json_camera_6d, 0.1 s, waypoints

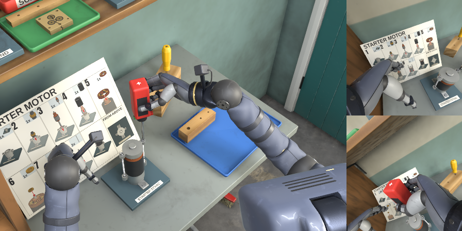R -84 -39 1118, -88 48 7, -34 -71 61, 36, tips 16 19 125, 22 70 126, 4 70 125, -12 70 121, -28 66 109. L -235 129 1130, 28 40 87, 69 55 -47, 96, tips 15 12 123, 21 -106 124, 4 -106 125, -13 -107 122, -28 -104 102. Base. Camera 1145, 1 -66 -75
{"right": {"position": [-0.084, -0.039, 1.118], "rotation": [-0.344, -0.514, -0.786, -0.338, -0.713, 0.614], "gripper": 0.036, "thumb": [0.016, 0.019, 0.125], "index": [0.022, 0.070, 0.126], "middle": [0.004, 0.070, 0.125], "ring": [-0.012, 0.070, 0.121], "little": [-0.028, 0.066, 0.109]}, "left": {"position": [-0.235, 0.129, 1.130], "rotation": [0.673, -0.729, 0.125, 0.686, 0.553, -0.473], "gripper": 0.096, "thumb": [0.015, 0.012, 0.123], "index": [0.021, -0.106, 0.124], "middle": [0.004, -0.106, 0.125], "ring": [-0.013, -0.107, 0.122], "little": [-0.028, -0.104, 0.102]}, "base": [0.000, 0.000, 0.000]}

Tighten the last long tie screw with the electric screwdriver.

{"right": {"position": [-0.086, -0.046, 1.111], "rotation": [-0.355, -0.514, -0.781, -0.338, -0.709, 0.619], "gripper": 0.022, "thumb": [0.010, 0.052, 0.115], "index": [0.021, 0.054, 0.121], "middle": [0.005, 0.058, 0.120], "ring": [-0.012, 0.065, 0.121], "little": [-0.028, 0.065, 0.109]}, "left": {"position": [-0.237, 0.128, 1.131], "rotation": [0.673, -0.729, 0.126, 0.686, 0.551, -0.474], "gripper": 0.096, "thumb": [0.015, 0.012, 0.123], "index": [0.021, -0.106, 0.124], "middle": [0.004, -0.106, 0.125], "ring": [-0.013, -0.107, 0.122], "little": [-0.028, -0.104, 0.102]}, "base": [-0.001, 0.000, -0.001]}
